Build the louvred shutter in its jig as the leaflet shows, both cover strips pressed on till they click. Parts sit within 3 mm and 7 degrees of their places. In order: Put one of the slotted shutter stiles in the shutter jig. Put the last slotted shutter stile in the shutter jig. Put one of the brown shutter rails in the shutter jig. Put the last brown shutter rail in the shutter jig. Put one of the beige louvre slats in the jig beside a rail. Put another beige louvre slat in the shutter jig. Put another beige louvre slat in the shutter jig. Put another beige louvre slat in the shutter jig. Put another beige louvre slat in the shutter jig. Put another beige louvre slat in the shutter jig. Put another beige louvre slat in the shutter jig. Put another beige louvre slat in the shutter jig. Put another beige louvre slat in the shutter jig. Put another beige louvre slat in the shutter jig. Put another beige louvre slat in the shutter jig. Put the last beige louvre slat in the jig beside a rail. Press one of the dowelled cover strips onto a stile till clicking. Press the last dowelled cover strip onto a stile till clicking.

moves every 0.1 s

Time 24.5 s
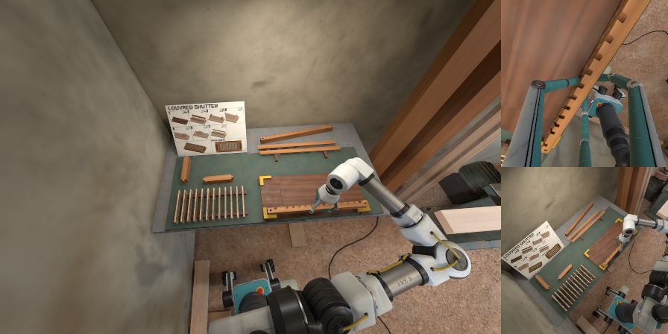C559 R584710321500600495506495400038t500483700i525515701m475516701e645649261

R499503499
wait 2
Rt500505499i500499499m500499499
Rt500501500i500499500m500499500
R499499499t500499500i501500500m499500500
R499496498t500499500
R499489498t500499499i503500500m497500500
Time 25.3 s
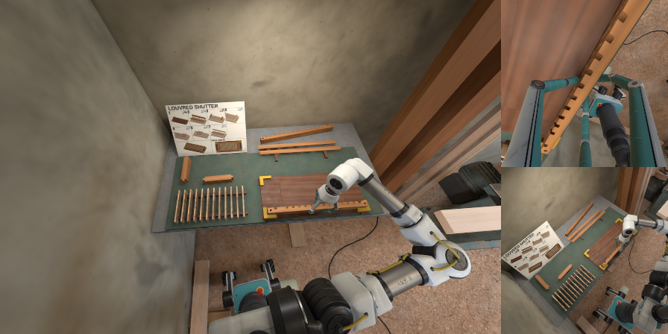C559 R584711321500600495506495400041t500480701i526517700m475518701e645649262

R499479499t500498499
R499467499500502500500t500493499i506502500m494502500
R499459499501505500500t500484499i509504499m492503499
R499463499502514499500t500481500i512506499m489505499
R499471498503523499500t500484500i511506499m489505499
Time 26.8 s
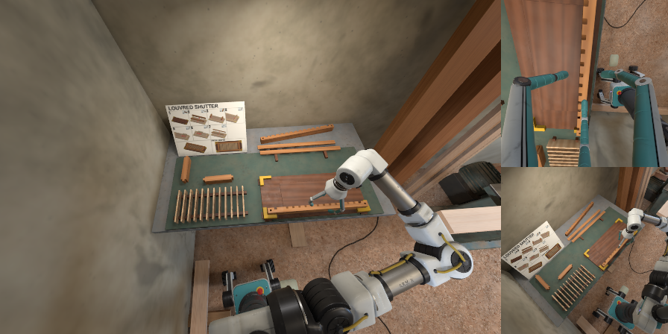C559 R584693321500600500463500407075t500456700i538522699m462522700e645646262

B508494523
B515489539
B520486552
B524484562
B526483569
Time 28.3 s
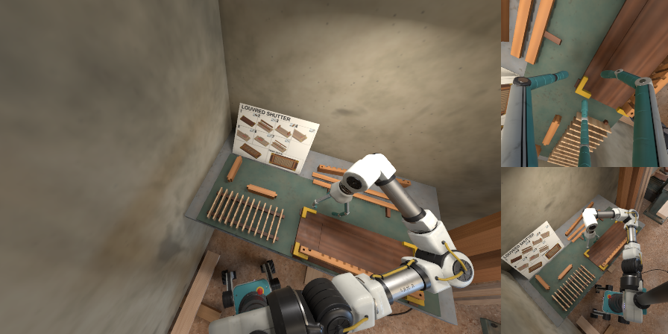C560 R591692316500600500463500407075t500456700i538522699m462522700e654650253

hold
hold
hold
hold
hold
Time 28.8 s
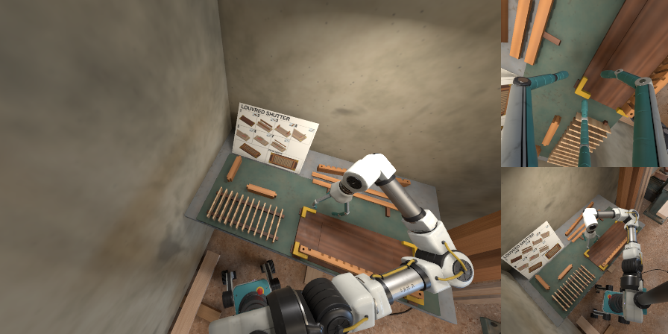C560 R591692316500600500463500407075t500456700i538522699m462522700e654650253

hold
hold
R509502504500503500500
R519503511500506500500
R533503521500511500500
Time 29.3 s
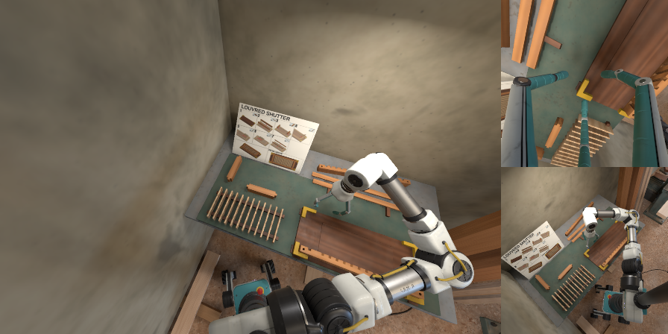C560 R594692318500600500459500409075t500456700i538522699m462522700e654650253

R545504530500515500500
R556504538501518500500
R563505543501521500500
R567505546501522500500
R568505547501523499500
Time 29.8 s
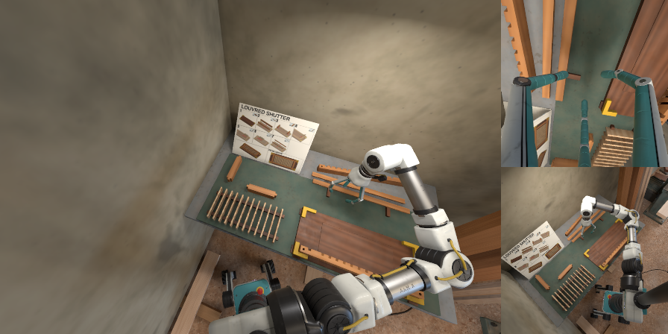C560 R617694335499600499436499423075t500456700i538522699m462522700e654651252

R569506547500523499500
R568506547501523499500
R569506547501523499500
R568505547501523499500
R568506547501523498500
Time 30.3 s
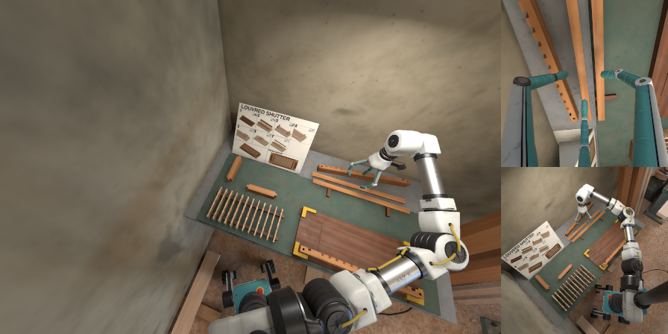C560 R644696354498600499415498448075t500456700i538522699m462522700e651645262

R565509545501522498500
R555520538501519498500e468479556
R543531529501514498500e469488549
R527533518502509498500
R515529509
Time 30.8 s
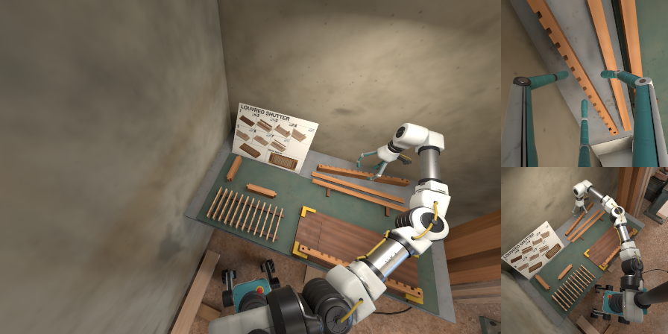C560 R663706368499600499405499468075t500456700i538522699m462522700e642640279

R506521503
R502513500
R501507499
R500504499500500500500
hold
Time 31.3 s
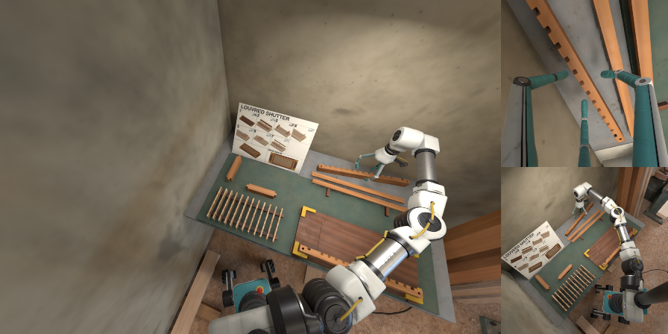C560 R664710369500600500405500469075t500456700i538522699m462522700e642642279

R501502499
hold
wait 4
R501502498
R502503498
hold
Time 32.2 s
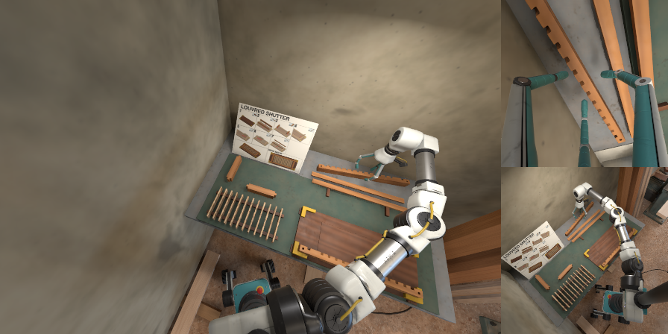C560 R664711369500600500405500469075t500456700i538522699m462522700e642642279

R502503498
hold
hold
hold
R501508499
R501516499
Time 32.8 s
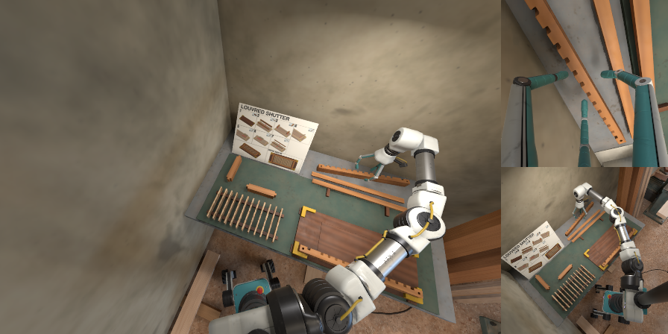C560 R664712369500600500405500469075t500456700i538522699m462522700e642643279

R501522499
R500522499500501500500
R500515499
hold
hold
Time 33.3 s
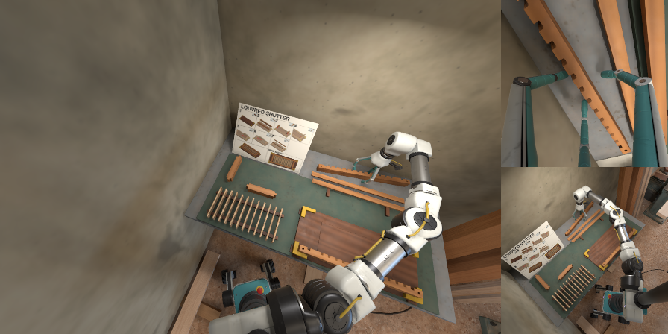C560 R664719369500600500405500470075t500456700i538522699m462522700e642645279

hold
Rt500513500i489493500m511493500
Ri487493501m513492500
Rt500510500i488493501
Rt500504500i488493501
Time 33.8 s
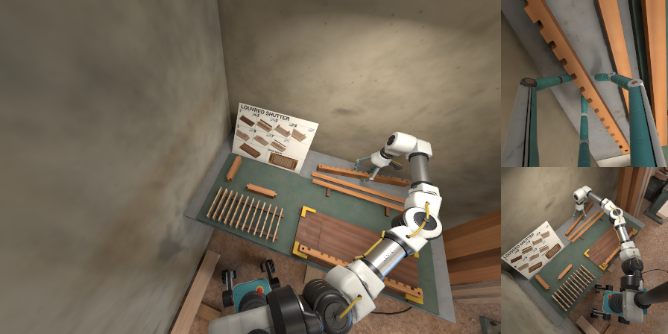C560 R664719369500600500405500470049t500468700i525515700m473515700e642645279

Rt500504499i487492499m503499499
Rt500504499i487493499m504499499
hold
Ri487492497m504500499
Rt500501500i484491496m505500499
Ri482490494m505501499
Rt500500501i481489493m506501500
Ri480489493m507502500
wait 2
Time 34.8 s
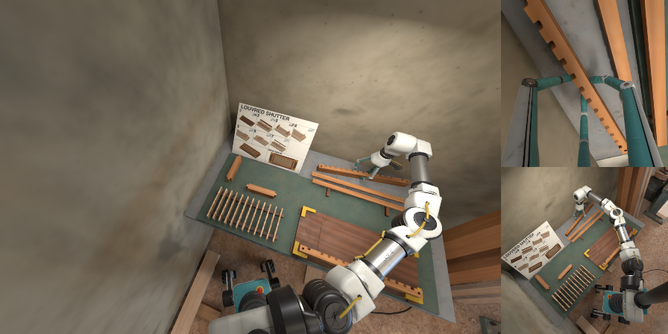C560 R664719369500600500405500470040t500468700i516509701m474513700e642645279

R501491499
R501479499
R500462498
R499450493
R493445480
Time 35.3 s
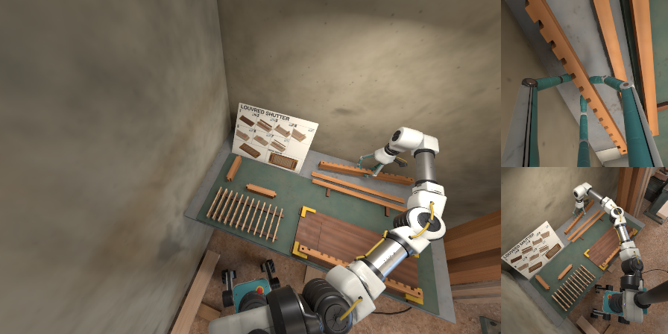C560 R663709369500600500405500470040t500468701i515508701m473513700e642642278

R487447464500498500500
R481456447500492500500
R477468436500484500500
R478481440499473500500
R481490450499465501500
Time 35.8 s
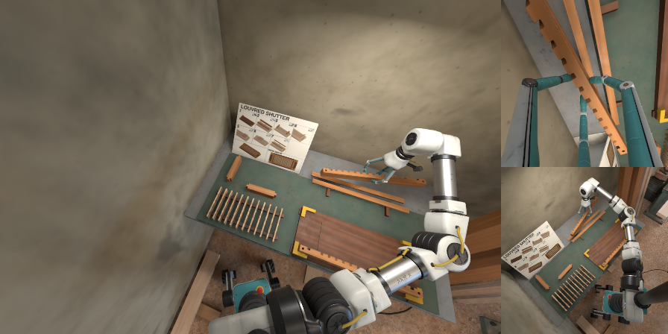C560 R656692350501600501410501456040t500468701i515509701m473512700e651646259

R485496461498460501500
R488500467498458501500
R489501469499458501500e502509493
R489501470499458501500e501509494
R489500471499458501500e501510495
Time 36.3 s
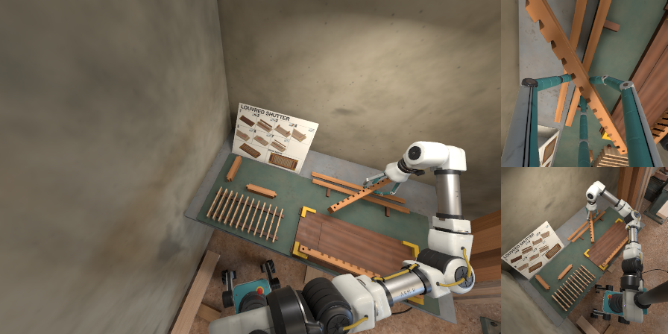C560 R650690335500600500449501414040t500468701i515509701m473513700e655653248

R490500472499458501500
R490500471500458501500
R490501471500458501500e503497491
R489502471500458501500e503494489
R489502471500458501500e503492489
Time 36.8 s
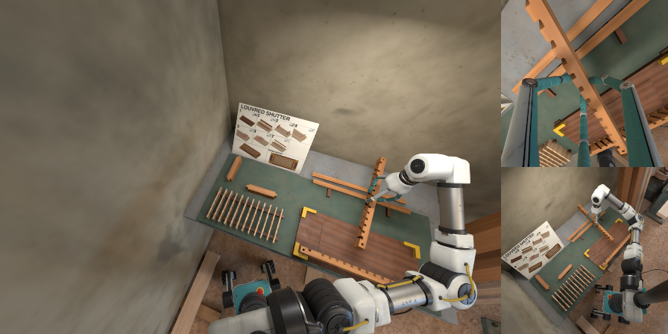C560 R645690323500600501507501400040t500468701i515509701m473513700e656658239

R490503471500458501500e503494490
R490504471500458502500e502496491
R490504471500458502500e502497491
R490504471500458502500
R490505471500458502500
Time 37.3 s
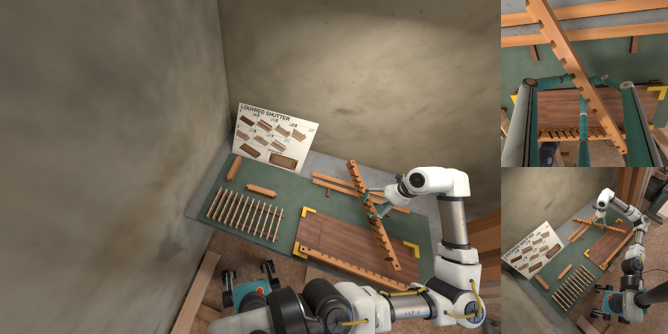C560 R640692312498600500562501422040t500468701i515509701m473513700e657660229

R490505471500458502500
R490505471500458502500
R490505472500458502500e500469482
R490505472500458502500e500447472
R490506471500458502500e498438471
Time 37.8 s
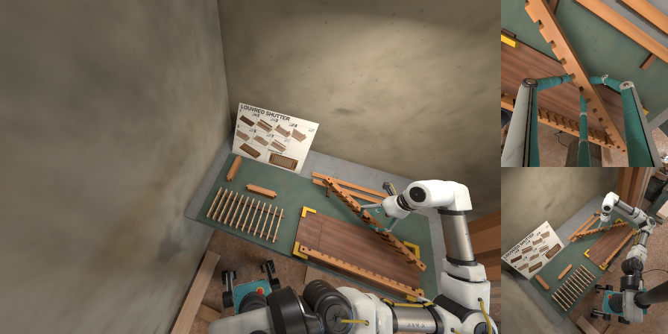C560 R635694301496600499594503467040t500468701i515508701m473512700e656657217

R489507471501457502500e496444473
R490512473501461502500e495461485
R494518483501473502500
R498522490500484501500
R500519495
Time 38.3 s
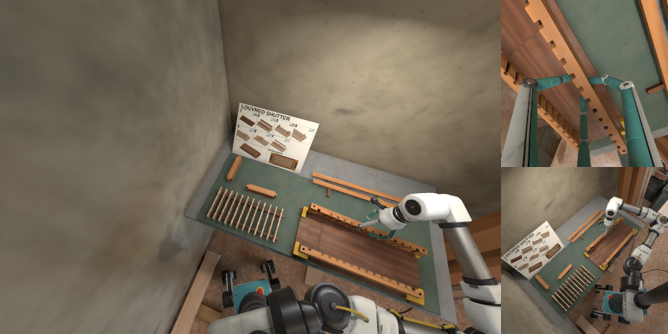C560 R631699292495600498599505514040t500467701i515508701m473513700e654642203

R502513497
hold
R502504499
hold
hold
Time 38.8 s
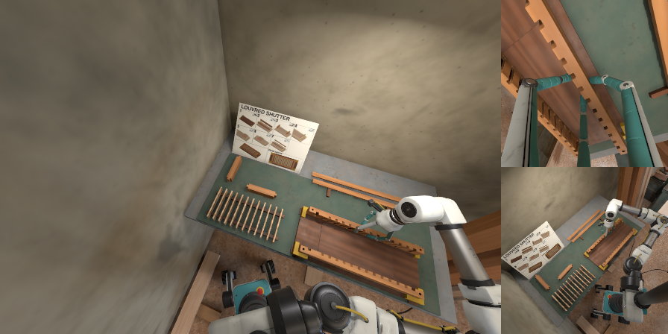C560 R631702292495600497599505516040t500468701i515508701m473512700e653642202

hold
hold
hold
hold
R502501500
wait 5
R503501498502498501500
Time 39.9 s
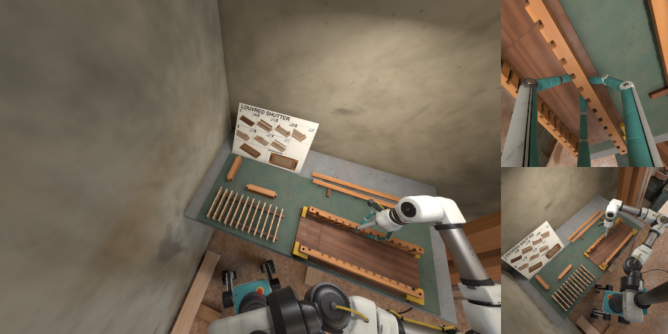C560 R631703292495600497599505516040t500468701i515508701m473512700e653642203

R504502498
R504503498
R503505499
R502506499
R502507499
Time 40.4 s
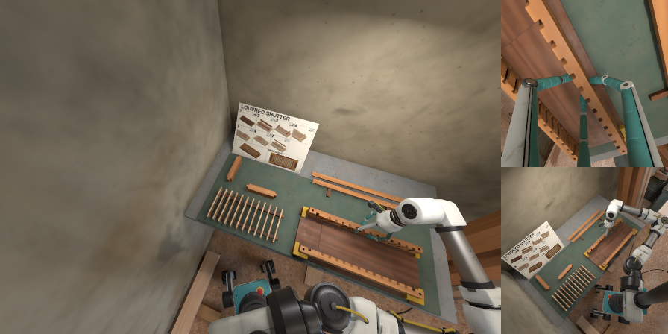C560 R632704292495600499598505518040t500468701i515508701m473512700e653642201

R501508499
R503507499
R505505498
R506503498
R504503498500500499500
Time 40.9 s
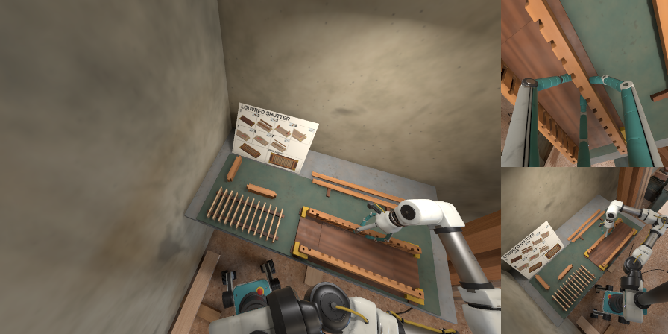C560 R633706292495600499598505518040t500467701i515508701m473512700e653642201

R502505499500500498500
R501507500499500497500
R501507500
R501506501
R501505501500500499500
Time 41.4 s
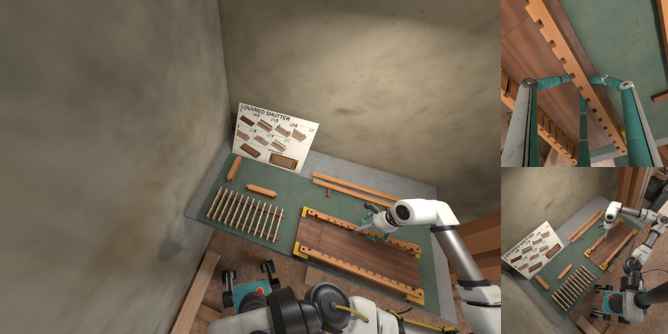C560 R633708292498600498598503518040t500467701i515508701m473512700e653642202

R501506501
R502507500
R502508500
R502507499
hold
